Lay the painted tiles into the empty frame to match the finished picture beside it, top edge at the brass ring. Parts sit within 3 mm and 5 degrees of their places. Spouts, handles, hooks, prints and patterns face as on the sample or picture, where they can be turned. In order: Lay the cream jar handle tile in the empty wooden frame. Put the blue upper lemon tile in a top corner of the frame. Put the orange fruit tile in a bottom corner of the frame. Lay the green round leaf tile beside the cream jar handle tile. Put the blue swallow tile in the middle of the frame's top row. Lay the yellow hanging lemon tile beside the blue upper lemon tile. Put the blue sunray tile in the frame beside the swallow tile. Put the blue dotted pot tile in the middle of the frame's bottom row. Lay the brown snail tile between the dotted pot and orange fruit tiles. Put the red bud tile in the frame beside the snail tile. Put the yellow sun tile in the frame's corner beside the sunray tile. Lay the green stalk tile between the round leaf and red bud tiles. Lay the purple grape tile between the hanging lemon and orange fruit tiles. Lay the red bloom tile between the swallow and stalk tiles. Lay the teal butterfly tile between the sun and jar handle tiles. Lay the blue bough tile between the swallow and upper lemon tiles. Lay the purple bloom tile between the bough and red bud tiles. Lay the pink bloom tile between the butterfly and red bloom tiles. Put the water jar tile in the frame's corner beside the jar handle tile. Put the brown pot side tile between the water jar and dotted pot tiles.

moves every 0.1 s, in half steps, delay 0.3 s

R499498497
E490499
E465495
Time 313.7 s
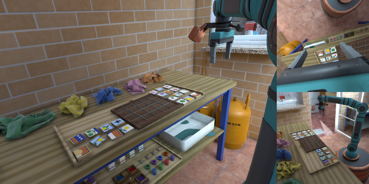C522 R592549443500600500417500444110

E430491
E397486
E376483
E372483
E387485
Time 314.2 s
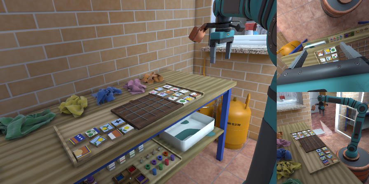C522 R592549443500600500417500444110

E420490
hold
hold
hold
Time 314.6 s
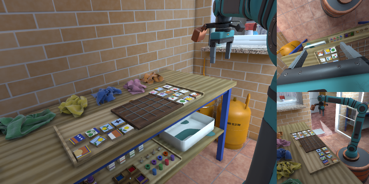C522 R592549443500600500417500444110

hold
hold
hold
hold
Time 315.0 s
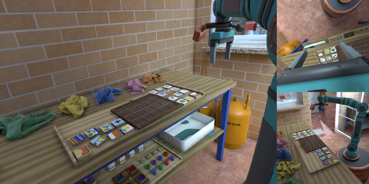C522 R592549443500600500417500444110

E507500
E527502
E556504
E589507
E620509
E645511
E662512
